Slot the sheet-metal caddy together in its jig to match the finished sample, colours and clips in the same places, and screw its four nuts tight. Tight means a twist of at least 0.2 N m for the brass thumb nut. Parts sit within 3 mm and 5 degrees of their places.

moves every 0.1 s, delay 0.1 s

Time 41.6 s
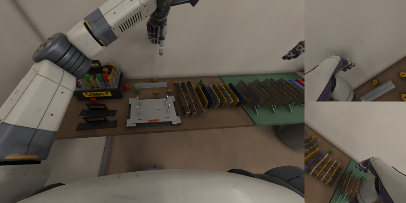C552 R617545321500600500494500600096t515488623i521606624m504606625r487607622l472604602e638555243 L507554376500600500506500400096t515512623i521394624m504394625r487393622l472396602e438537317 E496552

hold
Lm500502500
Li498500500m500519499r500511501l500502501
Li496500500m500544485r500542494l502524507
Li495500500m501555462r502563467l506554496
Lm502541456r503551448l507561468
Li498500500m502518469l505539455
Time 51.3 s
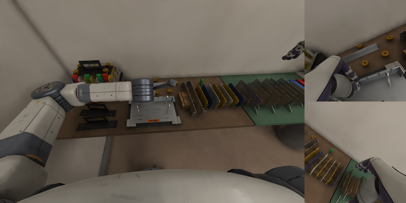C552 R617545321500600499494501600096t515488623i521606624m504606625r487607622l472604602e638555243 L498603339519598511520507402000t515460624i516448625m506455563r490457556l478458551e411571311 E496552

hold
hold
L500500501
L500500503
L500501504
L499501504
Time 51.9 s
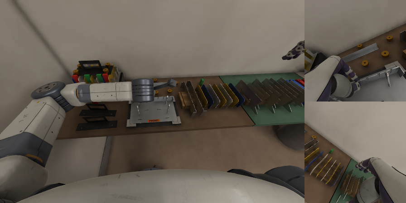C552 R617545321500600500494501600096t515488623i521606624m504606625r487607622l472604602e638555243 L498603339519598511520507402000t515460624i516448625m506455563r490457556l478458551e411571311 E496552

L499501504
L500500505
L500501504501499500500
L500502502
L500503500
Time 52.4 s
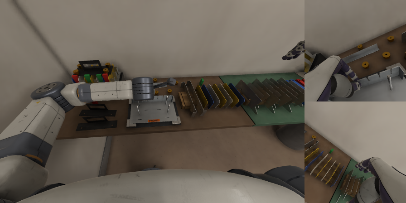C552 R617545321500600500494501600096t515488623i521606624m504606625r487607622l472604602e638555243 L498604341519598511521507402000t516460624i516448625m506455563r490457556l478458551e411571311 E496552

L500502499
L500502499
L500502500
L500502500
L500499500
hold
L500500500
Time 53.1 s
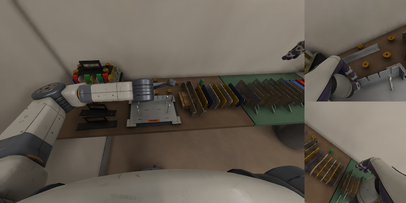C552 R617545321500600500494500600096t515488623i521606624m504606625r487607622l472604602e639555243 L498605342519598512521508403000t516459624i516447625m506455563r490457556l478458551e411572311 E496552

hold
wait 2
Lt501494498i501506498
Lt500499500i500500501
Lt500502500i500498500
Lt500504500i499496500
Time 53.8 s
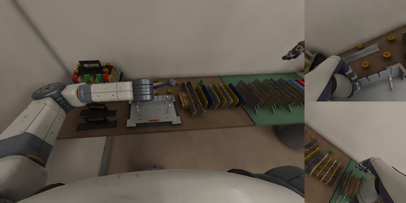C552 R617545321500600500494500600096t515488623i521606624m504606625r487607622l472604602e638555243 L498605342519598512521508403000t516460624i516447626m506455563r490457556l478458551e411572311 E496552

L500501500t500507500i499492500m500500502r500501502l500501501
Lt500507500i499493499m500500504r500504504l501503503
Lt500504500i500496500m500500505r500501505l500502504
Li500499500m500500505r500501503l501501506
L500495500m500500504r500499505l501501505
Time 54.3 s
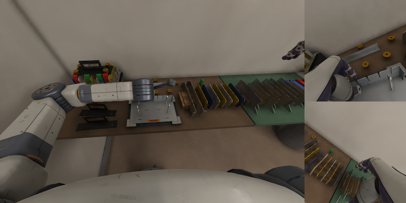C552 R617545321500600500494500600096t515488623i521606624m504606625r487607622l472604602e638555243 L498605341519598512521508403005t515467624i516439625m506455567r490459559l478460553e411572311 E496552

L500487500m500500502
L504478500500503500500m500500502l500500502
L511470501499507502500m500500502r500500502
L519470502499514504500l500500501
L527478502500521506500m500500502r500501501
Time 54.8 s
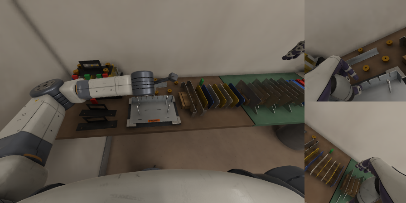C552 R617545321500600500494500600096t515488623i521606624m504606625r487607622l472604602e639555243 L500597342518598510517507402006t515468624i516439626m506455571r490459564l479461559e413568312 E496552

L532488503500526506500r500501501e515483507
L534493503501527507500m500501501
L535497503502528507500m500501501
L535499502502528506500
L535500502503528506500
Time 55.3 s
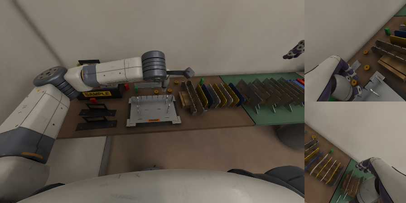C552 R617545321500600499494501600096t515488623i521606624m504606625r487607622l472604602e638554243 L516589343509599505472507404005t515468624i516439626m506456574r490460566l479461559e422559316 E496552

L535500502504528506500
L535501502504528505500
L535501502505528505500e523494503
L535502502506528504500e522495502
L535504501506528504500e523497502
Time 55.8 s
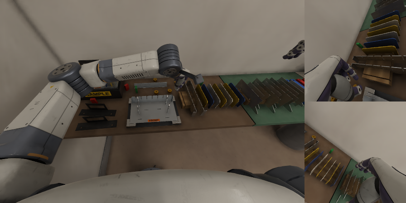C552 R617545321500600499494501600096t515488623i521606624m504606625r487607622l472604602e638555243 L534589344501600509428507431005t515468624i516439626m506456574r490460566l479461559e433557318 E496552

L532509501506527503500
L529514501507526502500e519505500
L521517501506523501500e513498500
L510520500505517501500e505498500
L502516500503510500500
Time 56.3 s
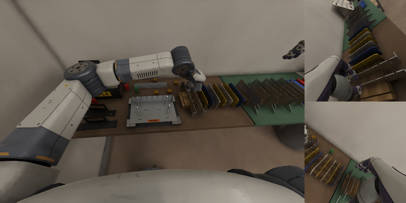C552 R617545321500600500494500600096t515488623i521606624m504606625r487607622l472604602e638555243 L549595344502598519404507473005t515467624i516439626m506456574r490460566l479461559e443556318 E496552

L500509500
L500503500500501500500
hold
hold
L499507500
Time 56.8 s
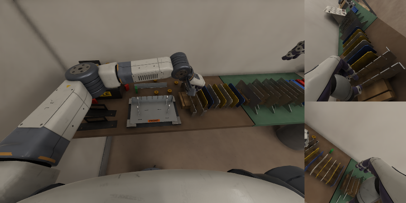C552 R617546321500600500494501600096t515488623i521606624m504606625r487607622l472604602e638555243 L550599345503598522402507482005t515467624i516439626m506456574r490460566l479461559e444557318 E496552

L499514500500501499500
L499517500
L500515500
L500509500
Lt499496500i500505500
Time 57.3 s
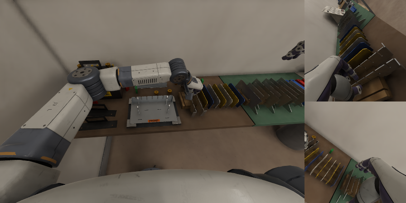C552 R617545321500600500494501600096t515488623i521606624m504606625r487607622l472604602e639555243 L550605345504598522402508482005t515467624i516439626m506456574r490460566l479461559e443561318 E496552

hold
Lt500496500i501506500
Lt500496500i501506500
Lt500496500i501506499
Lt500496500i500504499
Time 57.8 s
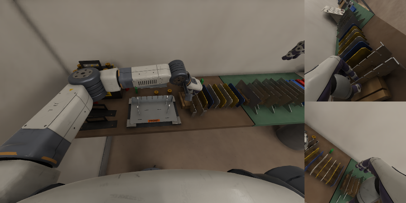C552 R617545321500600500494500600096t515488623i521606624m504606625r487607622l472604602e638555243 L550606345504598522402508482000t515463624i516445626m506456574r490460566l479461559e443562318 E496552

Lt500496500i500502499
Lt501497499i501505499
L500499500t501493497i502510497m500500498r500500498l500499498
L500491500t501489495i503516494m500500497r500500497l501500497
L500481500m500500497l501500497
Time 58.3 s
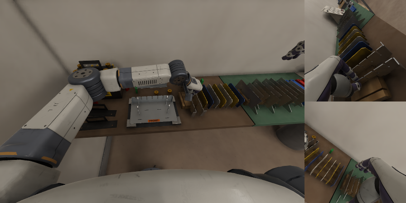C552 R617545321500600500494500600096t515488623i521606624m504606625r487607622l472604602e639555243 L550606345504598522402508482000t515460624i517447626m506456574r490460565l479461559e443562318 E496552

L500465500t501488496m500500497r500500497l501499497
L499452500t501487496i501513495m500500497r500500497l501500498e502471502
L496445497500502500500m500500497l500500498
L491446494500506501500m500500497r500500497l500500498
L481460489500516501500
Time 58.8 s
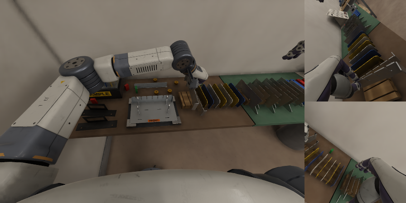C552 R617545321500600499494501600096t515488623i521606624m504606625r487607622l472604602e638555243 L549586344504597522402508483000t515460624i517449626m507456568r490460561l479461555e443551319 E496552

L472475484500525500500m500500497r500499497l500499498
L465488481499529500500
L464495480499530500500m500500497l500499498
L464499479499530500500m500499498r499499499
L464500479500531500500e478516496
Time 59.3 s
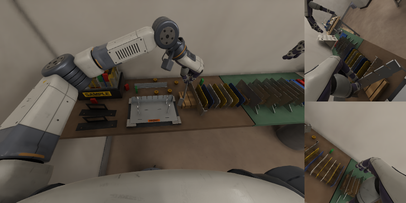C552 R617545321500600500494500600096t515488623i521606624m504606625r487607622l472604602e639555243 L536574336512597519403508524000t514460624i517448626m507456564r491459557l479459552e431552318 E496552

L463500479500531500500e481511496
L463501479499531500500r500499499l500499500
L464502479499530501500
L465502480499530501500
L465504480499530501500
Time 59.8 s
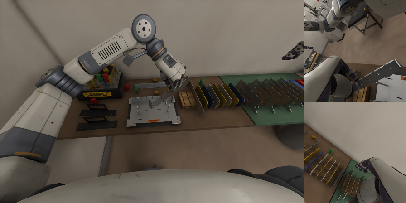C552 R617546321500600500494500600096t515488623i521606624m504606625r487607622l472604602e639555243 L517574325521597510430508571000t514460624i517448626m507455563r490458556l478458551e421559316 E496552

L466509480499530501500
L470519483500530501500
L476531486500528501500e498516497
L486543492499518501500e496521495
L495550497499508501500e497525494
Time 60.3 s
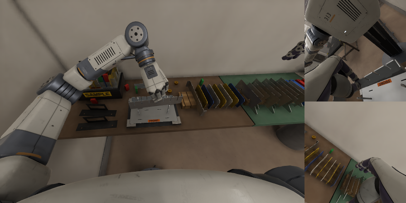C552 R617545321500600500494500600096t515488623i521606624m504606625r487607622l472604602e639555243 L501582315523597499476507597000t514460624i517448626m507455563r490458556l478458551e418566314 E496552

L499545499
L500533500
L500518500
hold
L500500499t503487495r500499499
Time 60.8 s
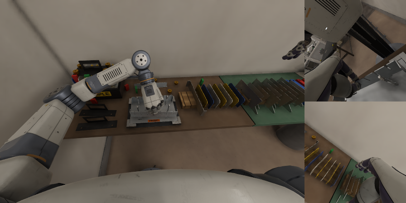C552 R617545321500600500494501600096t515488623i521606624m504606625r487607622l472604602e639555243 L499601314522597496483508598000t514460624i517448626m507455563r490458556l478458551e417576311 E496552

hold
L500500500500499500500
L500501498498497499500
L500503496496495499500
L500503497
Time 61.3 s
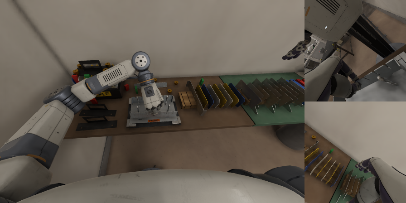C552 R617545321500600500494500600096t515488623i521606624m504606625r487607622l472604602e638555243 L499601314522597495481509598000t515460624i517448626m507455563r490457556l478458551e416576311 E496552

L500503499
hold
hold
L500501501
L500501503
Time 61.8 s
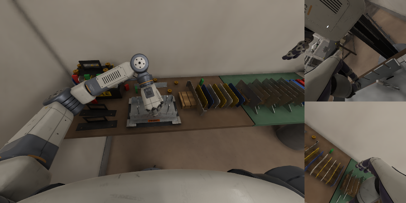C552 R617545321500600500494500600096t515488623i521606624m504606625r487607622l472604602e638555243 L499602313523597494478511597000t515460624i517448626m507455563r490457556l478458551e415578310 E496552

L500501504
L500500504
L500500504
L500500504
L500500504
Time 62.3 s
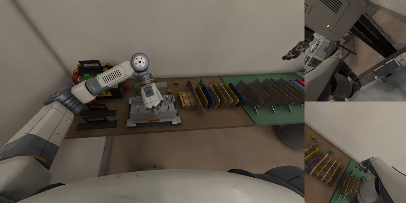C552 R617545321500600500494500600096t515488623i521606624m504606625r487607622l472604602e638555243 L499602315523597494478512597000t515460624i517448626m507455563r490457556l478458551e416578311 E496552

L500500503
L500500503
L500500503
hold
L500500501
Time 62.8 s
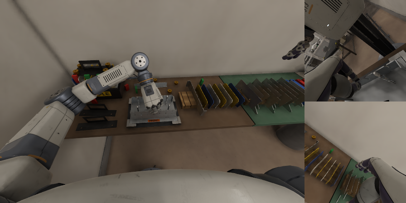C552 R617545321500600500494500600096t515488623i521606624m504606625r487607622l472604602e638555243 L499603317523597494478512597000t515460624i517448626m507455563r490457556l478458551e417578311 E496552

hold
hold
hold
L500500499
L500500498
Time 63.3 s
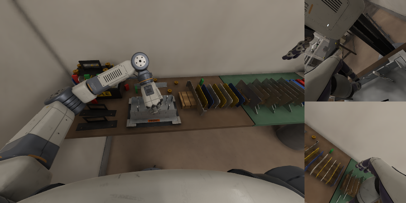C552 R617545321500600500494500600096t515488623i521606624m504606625r487607622l472604602e638555243 L499603317523597494478512597000t515460624i517448626m507455563r490457556l478458551e417578311 E496552

L500501497
L500501496500500499500
L500501495
L500500495
L500501497
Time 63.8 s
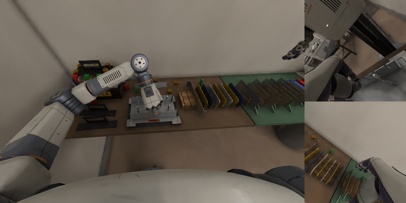C552 R617545321500600500494501600096t515488623i521606624m504606625r487607622l472604602e638555243 L499603315524597494478512597000t515460624i517449626m507455563r490457556l478458551e416578310 E496552

L500502499
L500503500
L499503500
hold
L500499500
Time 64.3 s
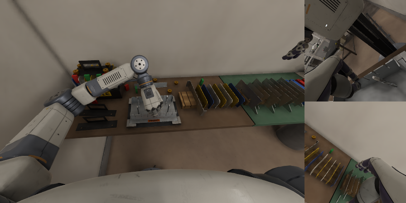C552 R617545321500600500494500600096t515488623i521606624m504606625r487607622l472604602e638555243 L499604314524597494478512597000t515460624i517448626m507455563r490457556l478458551e415579310 E496552

hold
hold
L500500500
hold
hold
Lt502492497i501509497
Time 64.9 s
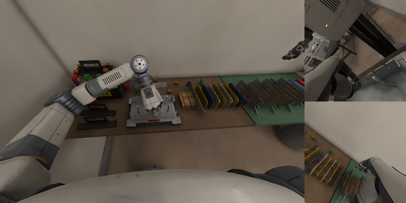C552 R617545321500600500494500600096t515488623i521606624m504606625r487607622l472604602e638555243 L499604314524597494478512597000t515460624i517448626m507455563r490457556l478458551e415579310 E496552

Lt500498499i500502499
Lt500501500i500499500
Lt500503500i499495501
Lt501506500i499490500m500500501r500501501l500500501
Lt501508500i499486500m500501505r500502504l501502503
